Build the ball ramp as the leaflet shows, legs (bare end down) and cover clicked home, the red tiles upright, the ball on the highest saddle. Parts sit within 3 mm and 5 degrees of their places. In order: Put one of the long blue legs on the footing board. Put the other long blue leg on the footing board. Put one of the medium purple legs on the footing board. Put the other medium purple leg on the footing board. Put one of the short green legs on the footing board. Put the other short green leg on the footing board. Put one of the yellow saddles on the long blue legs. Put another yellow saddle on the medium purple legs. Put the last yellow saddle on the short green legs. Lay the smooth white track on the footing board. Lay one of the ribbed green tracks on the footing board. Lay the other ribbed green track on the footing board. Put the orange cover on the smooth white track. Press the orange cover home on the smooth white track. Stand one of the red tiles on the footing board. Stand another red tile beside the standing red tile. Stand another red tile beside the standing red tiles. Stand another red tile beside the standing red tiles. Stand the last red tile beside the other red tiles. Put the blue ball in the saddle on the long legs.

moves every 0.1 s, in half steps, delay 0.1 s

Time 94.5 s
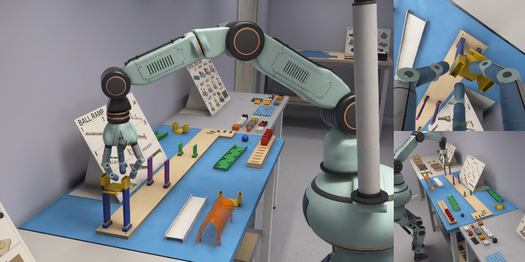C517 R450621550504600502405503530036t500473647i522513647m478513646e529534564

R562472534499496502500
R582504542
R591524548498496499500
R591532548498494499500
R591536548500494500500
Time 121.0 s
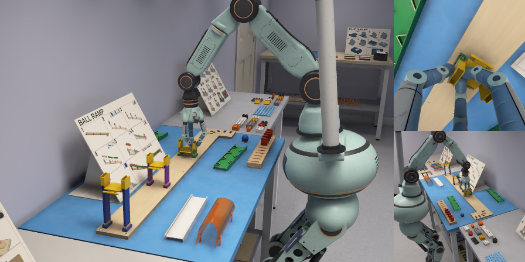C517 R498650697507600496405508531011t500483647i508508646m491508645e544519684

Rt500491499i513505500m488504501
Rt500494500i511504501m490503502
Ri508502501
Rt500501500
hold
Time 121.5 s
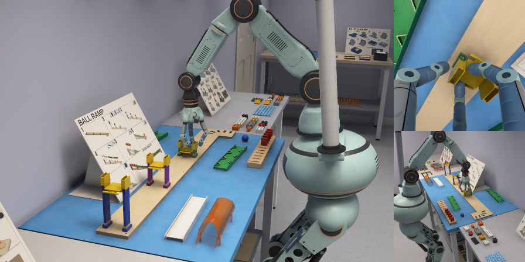C517 R498650697507600496405508531032t500474647i520513646m480512646e544519684

Rt500501499m499500500
Ri501500500
hold
R500498500t500494500i506503500m495503500
R500480500t500482500i516509500m484509500
R500460496t500471500i525515500m475515500
R499448474500494500500t500474500i523514500m476514500
R499448446500486500500m484509500
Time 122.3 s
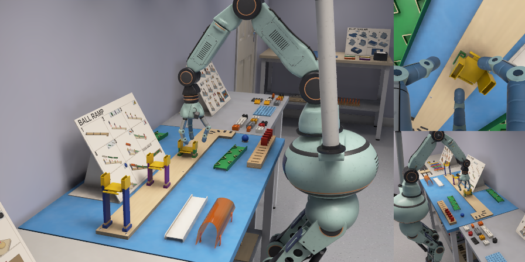C517 R498644696507600496405508530073t500454647i538522647m462522647e546516683

R499468418499480502500
R497490402499476502500i503501500
R498502394499474502500
R497506392499474504500
R499508392497474503500
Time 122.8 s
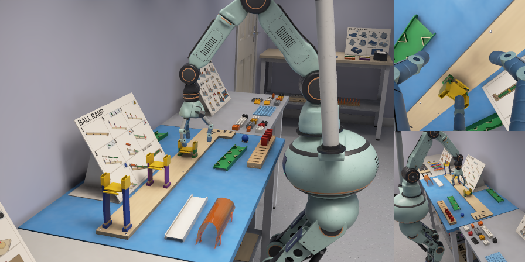C517 R498639672506600498401506510097t500444647i549528647m451528647e551511672

R498506394497474501500
R498506394499474502500
R498506394499474504500
R499506392497474503500
R498508394497474501500
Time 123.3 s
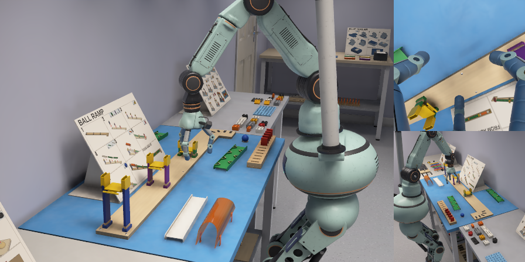C517 R498641642504600498401504485097t500444647i549528647m451528647e549512659

R498508394499474502500
R497506392499474502500
R497506392499474504500
R498508394499474504500
R498506394499474502500
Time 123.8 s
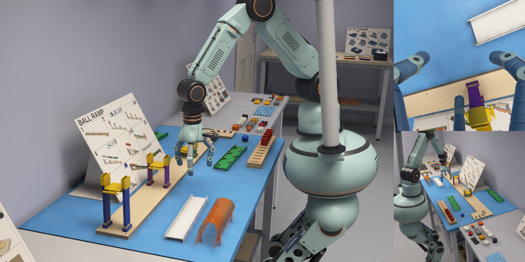C517 R497643613502600499408502461097t500444647i549528647m451528647e547516644

R498506394499474502500
R498508394499472502500
R498508394499474502500
R496506398499476502500
R497506407497478501500
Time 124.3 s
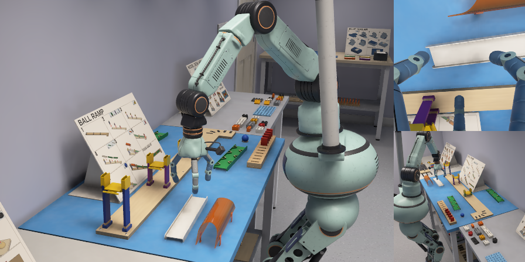C517 R497644584501600501420501440097t500444647i549528647m451528647e546524628

R499506429497482501500
R499504452499488502500
R499500474499494502500
hold
R500500500
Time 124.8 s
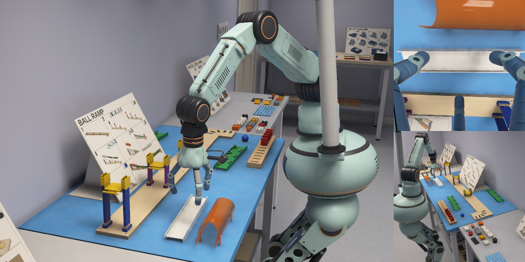C517 R497645569500600501428500431097t500444647i549528647m451528647e546531619

hold
R500504500
R500524500
R500546500
R500562500
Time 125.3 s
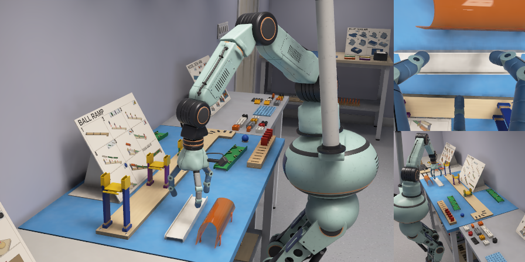C517 R497649569500600500428500431097t500444647i549528647m451528647e545532618

R500562500
R501554503
R499538502
R500520500
hold
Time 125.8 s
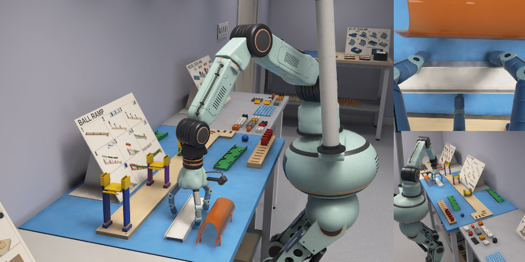C517 R497662569500600500428500431097t500444647i549528647m451528647e541540615

hold
Rt500507500i495497500m505497500
Rt500513500i490494500m510494500
Ri490494500m510494500
Rt500511500i490494500m510494500
Rt500502500i496498500m504498500
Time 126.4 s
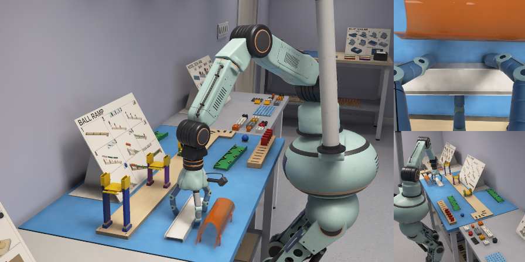C517 R497663569500600500428500431078t500454647i542524647m458524647e541541615

Rt500505499i493496499m508496499
Rt500508498i490495497m512493497
Ri490495498
Rt500510498i489496498m514490497
Ri491499499
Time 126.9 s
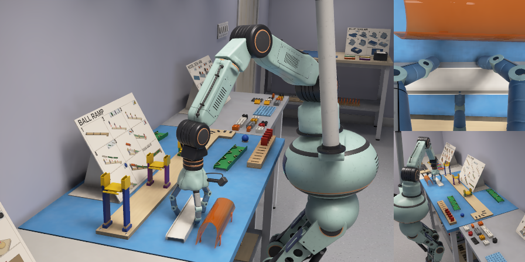C517 R497663569500600500428500431067t500459646i535518646m462523647e541541615

Rm513490498
Rt500508499m513490497
Ri491500499
R500496500
R495478502
R490458505497500501500
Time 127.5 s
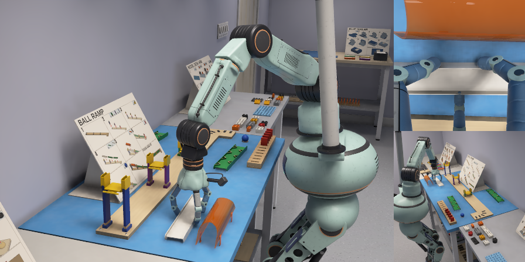C517 R497662569500600500428500431066t500460646i534519646m461523647e541541615

R479436511497500503500i492496498m514492497
R465418519495502507500
R456408524493502508500
R454408525493502508500
R452408524493504508500t500505499i492500499m512492498
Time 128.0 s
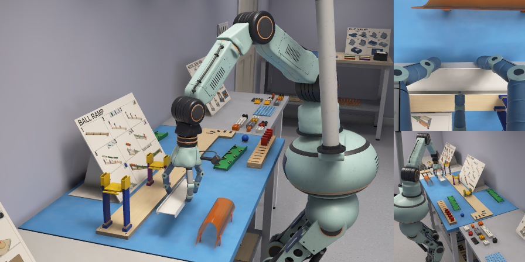C517 R490644573496600496427494431065t500461646i534517646m461523647e544530622

R451412526493504508500i493501499m511492498
R442422533492504510500
R433440536489504511500t500504499m510492498
R425470538489504513500i494501499
R425496540489504513500
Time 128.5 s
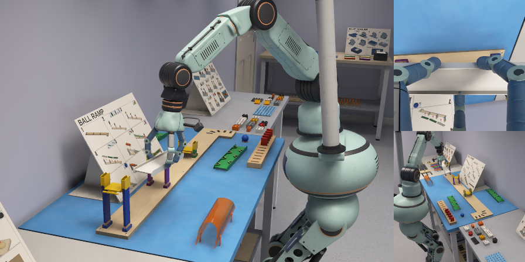C517 R474622581487598488426482435066t500461646i534517646m461523647e546521633

R443506532490504509500
R462506522493502506500t500506499i493500499m512492498
R478502513496500505500
R489502506i492500499
R495502502
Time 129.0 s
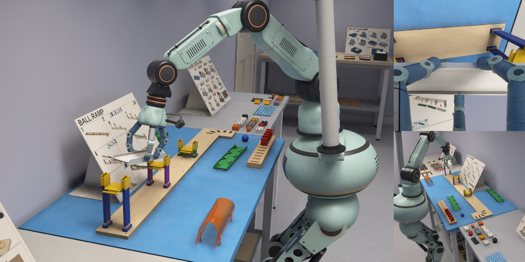C517 R460622588479596481426472438066t500461646i533518646m460523647e542524638

Ri493501499
Rt500505499
Ri495498499m512493498
Rt500504499
R503498497501500503500
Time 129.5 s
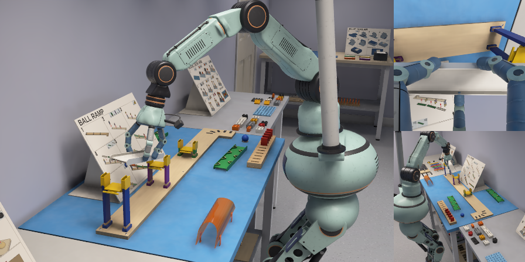C517 R460622588479596480427471438066t500461646i533517646m460523647e541524638

R504500495i495500499m511493498
R503504497502500501500
R501510498
R498516499
R500520500
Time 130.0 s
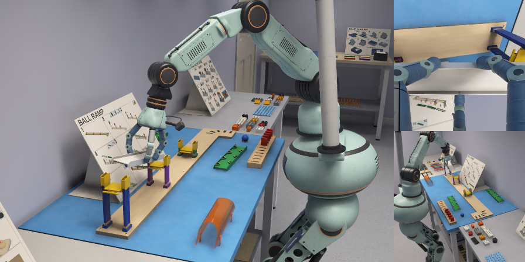C517 R460624588478596482427471438066t500461646i534517646m461523647e541524637

R500524500t500505499i493500499m511492498
R500524500
R500524500502500501500
R500522500504500500500
R501520498507498498500
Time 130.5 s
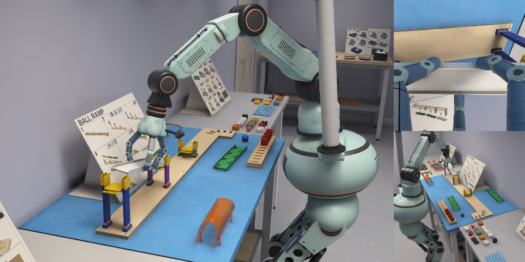C517 R460630588478596483427472438066t500461646i533517646m460523647e540527636

R501516498507500498500
R501514498505500498500
R500514500
R496510500
R493504502502500501500
